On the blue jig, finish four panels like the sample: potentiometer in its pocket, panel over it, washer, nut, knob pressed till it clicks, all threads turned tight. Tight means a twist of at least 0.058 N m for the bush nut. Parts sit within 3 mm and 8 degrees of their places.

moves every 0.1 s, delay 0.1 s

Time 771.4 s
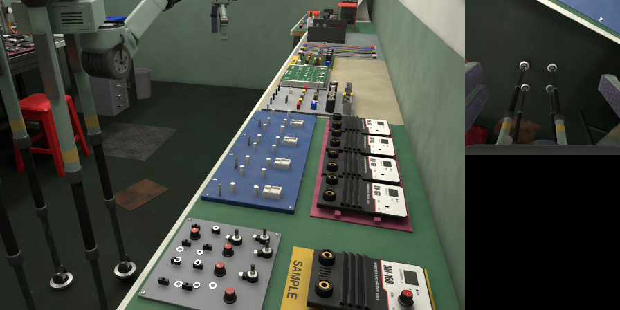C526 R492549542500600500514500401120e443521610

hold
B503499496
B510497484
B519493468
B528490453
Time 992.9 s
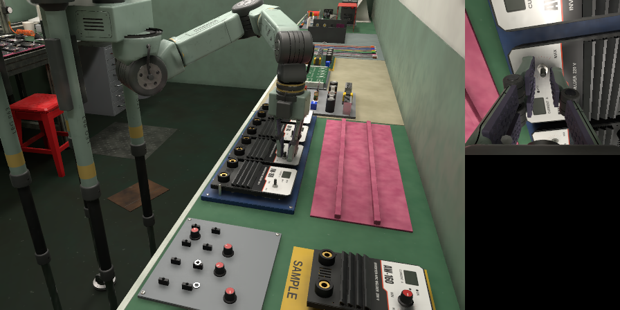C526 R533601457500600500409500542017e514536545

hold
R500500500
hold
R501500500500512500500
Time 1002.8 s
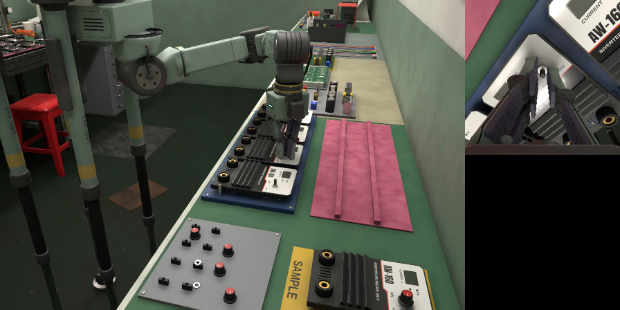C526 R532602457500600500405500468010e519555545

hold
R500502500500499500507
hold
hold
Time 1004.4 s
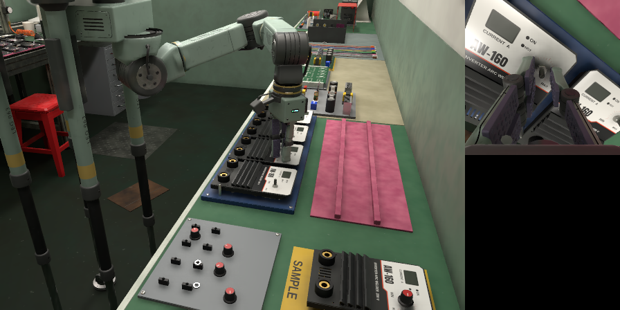C526 R531602454500600500553500415017e517542544

R502499498500439500500
R503500498500441500500
R503500499500440500500e498493500
R503500500500440500500e499497500
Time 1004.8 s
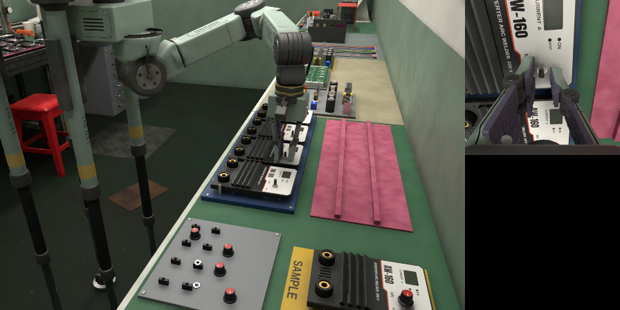C526 R532601454500600500599500486017e516536542

R503500501500439500500e500502502
R503500501500440500500e501503501
R503500501500440500500
R502500502500439500500e499501503
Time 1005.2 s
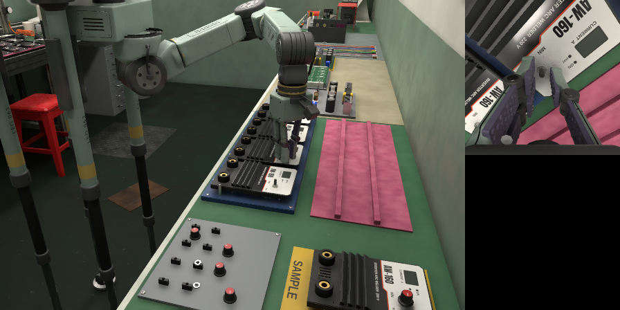C526 R534601454500600500566500575017e516536542

R501501503500439499500e499502503
R501502503500441500500e499501503
R501502504500441500500e499502503
R500502503500439500500e497497503
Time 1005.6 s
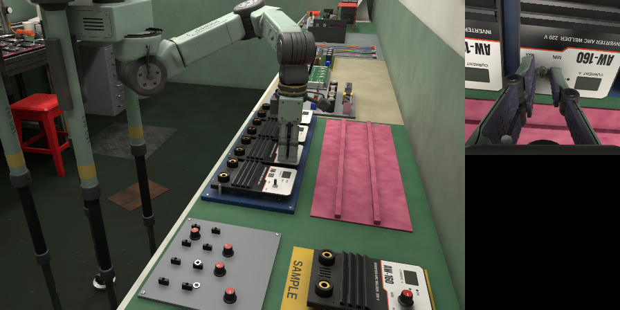C526 R534602455500600500497500600017e515537544

R498502503500439500500e499502503
R497502503500442500500e499501503
R498502501500459500500
R499502500500482500492
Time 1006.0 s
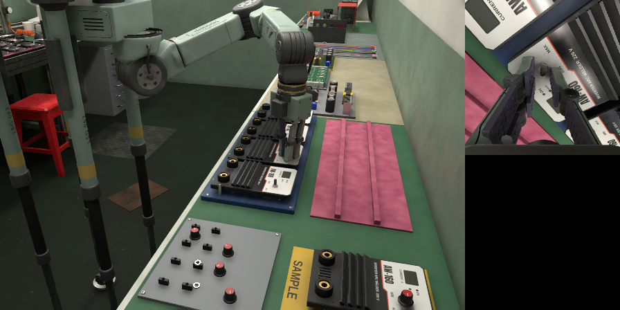C526 R534602457500600500428500569017e514536545

hold
hold
hold
R500502499500502500500
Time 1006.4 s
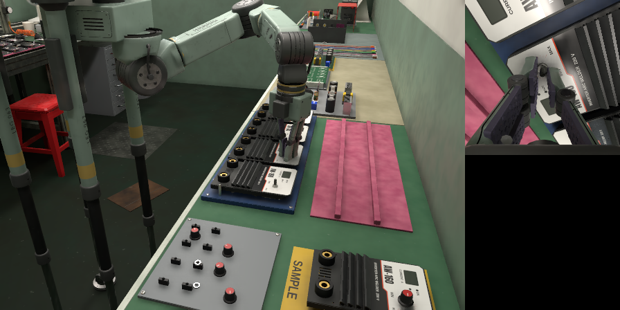C526 R533602457500600500425500566010e514535545

R500501499500520500500
R501501498500544500500
R501501497500558500500
R501501496500562500500e508521498
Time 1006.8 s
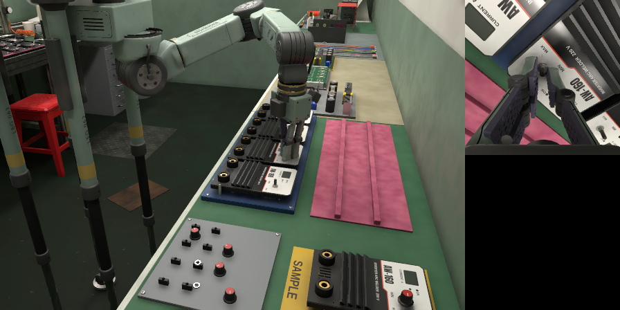C526 R534602456500600500476500597010e516539545

R500501496500563500500e508521496
R500501497500562500500e507520496
R499501497500562500500
R498501498500560500500
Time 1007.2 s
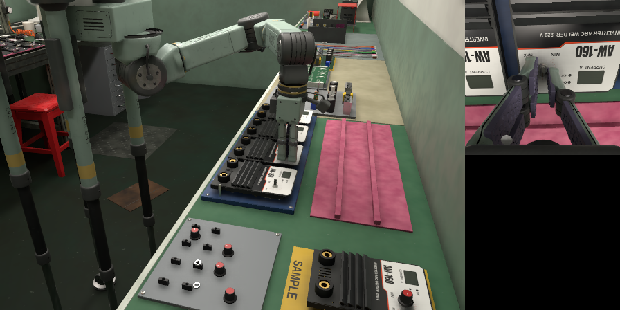C526 R534602454500600500551500586010e519547543

R498501498500560500500
R498501499500561500500
R498501499500561500500
R497502500501562500500
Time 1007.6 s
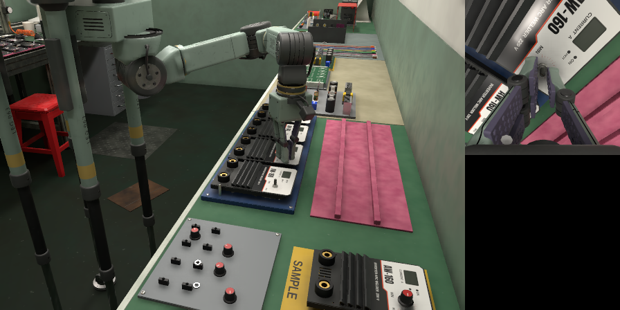C526 R533602454500600500599500516010e520552543

R497501500500560500500
R497501501500562500500e499499502
R498501502500561500500
R498502502500561500500
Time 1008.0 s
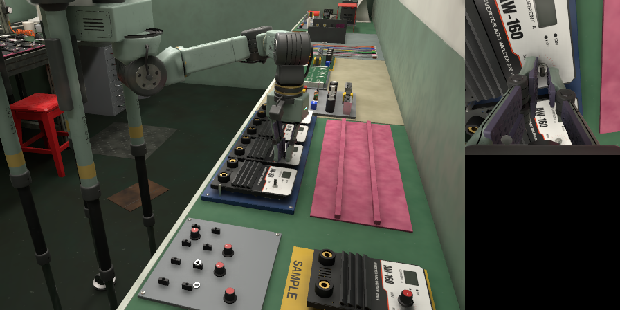C526 R531602454500600500577500436010e520554543

R499501503500562500500e499501502
R500501503500561500500e497492504
R501501503500561499500
R501501503500560500500
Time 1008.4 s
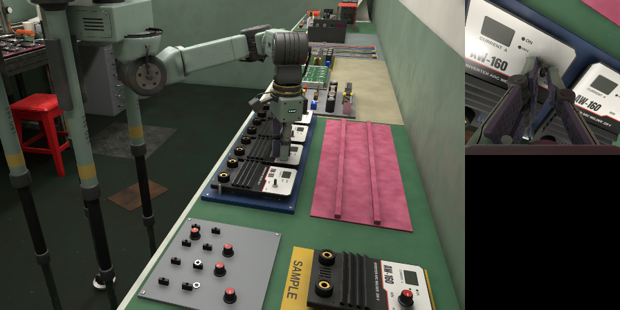C526 R531602456500600500490500401010e520554544

R502501502500560500500e498497504
R502501502500562500500e498494502
R502501502500560500500
R503501501500559500500
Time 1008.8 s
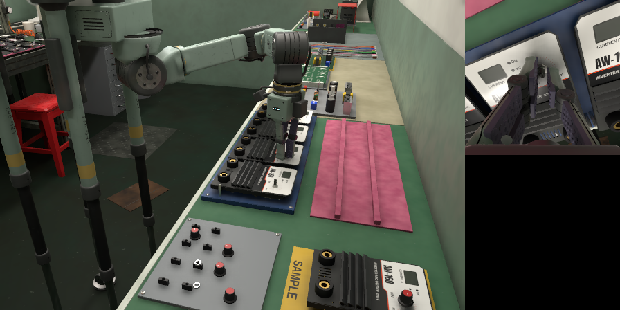C526 R531602457500600500423500436010e519554545

R502501501500541500500
R501501500500518500500
hold
hold
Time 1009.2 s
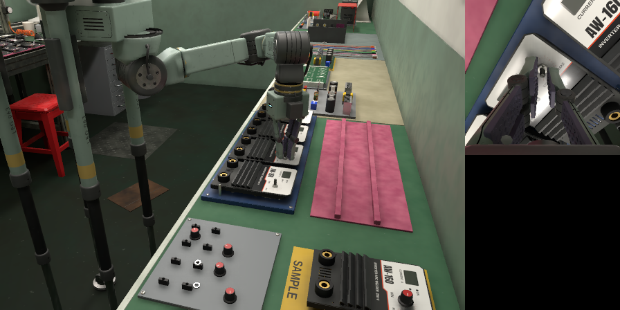C526 R532602457500600500405500469010e520556545

R500501500500500500507
hold
hold
hold
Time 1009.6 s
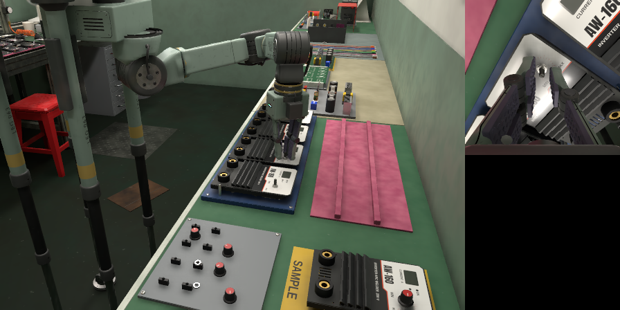C526 R532602457500600500405500469017e519557545

R501501500500498500500
R500500499500481500500
R499500498500458500500
R498499498500445500500
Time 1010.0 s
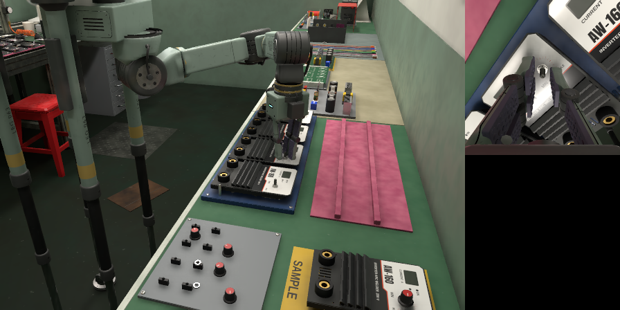C526 R532602456500600500418500443017e519555545

R498499498500443500500
R498500497500443500500
R499500497500442500500
R500500497500443500500
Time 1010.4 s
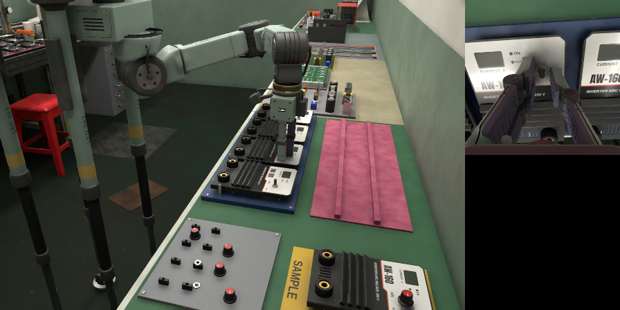C526 R531601455500600500496500400017e518549544

R501500497500441500500
R501500497500442500500
R502500497500442500500
R502500498500442500500
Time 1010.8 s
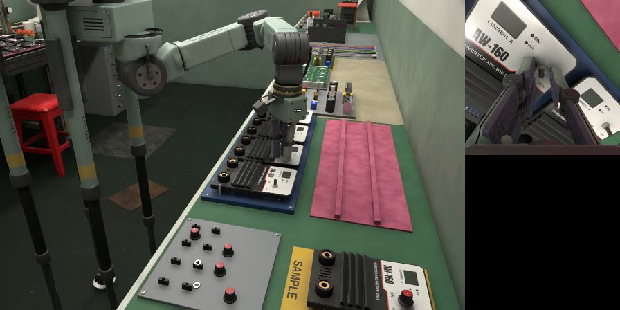C526 R531602454500600500564500423017e517542543

R503499498500441500500
R503500499500442500500
R503500500500443499500e498494500
R503501501500443499500e499499501
